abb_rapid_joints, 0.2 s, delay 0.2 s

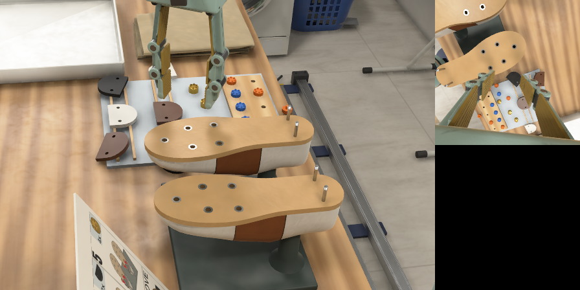R joints 16 19 110 1 52 -77, 653 -169 1078, 0 2 -100, 87 -49 -1, 70. Torso joints 45. Base. Camera 818 810 1737, -17 -77 -62, -98 18 5
MoveAbsJ [15.8,18.8,109.6,1.4,52.0,-77.5], vmax, fine, tool0;
g_MoveTo 70.3;
Set_torso [44.7];
Set_base [0.0,0.0,0.0];

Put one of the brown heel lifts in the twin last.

MoveAbsJ [23.6,24.4,109.2,0.2,46.6,-100.6], vmax, fine, tool0;
Set_base [0.0,-0.3,0.0];
